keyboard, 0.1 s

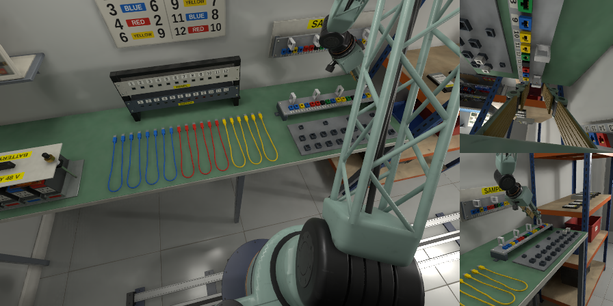R 599 608 806, 69 70 16, -22 0 97, 40. Base. Camera 1579, 0 84 55, 100 0 0

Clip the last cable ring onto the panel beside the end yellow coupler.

> a6 r19 z4
